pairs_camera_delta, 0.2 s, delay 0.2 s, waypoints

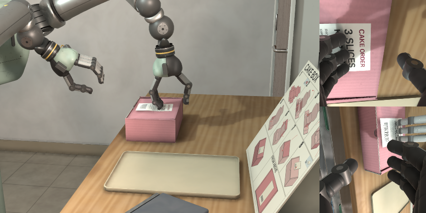R -206 -74 1393, 74 56 37, 66 -67 -33, 39, tips 0 -29 145, 23 27 147, 0 27 147, -23 28 147. L 41 -17 1418, 15 95 28, 98 -10 -18, 64, tips 0 43 145, 23 -42 146, 0 -39 147, -23 -40 147. Base. Camera 508, -2 -95 -30

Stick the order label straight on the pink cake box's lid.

R: position x=+0 y=+0 z=+0 rotation rx=-0.3 ry=+0.2 rz=+0.1 grip=-1 thumb thumb_x=+0 thumb_y=+0 thumb_z=+0 index index_x=+0 index_y=-1 index_z=+0 middle middle_x=+0 middle_y=-1 middle_z=+0 ring ring_x=+0 ring_y=+0 ring_z=+0 | L: position x=-56 y=+4 z=+11 rotation rx=+0.1 ry=+0.7 rz=-0.3 grip=+6 thumb thumb_x=+0 thumb_y=+0 thumb_z=+0 index index_x=+0 index_y=-1 index_z=+1 middle middle_x=+0 middle_y=-7 middle_z=+0 ring ring_x=+0 ring_y=-5 ring_z=+1 | base forward=+0 left=+0 turn_left=+0.0
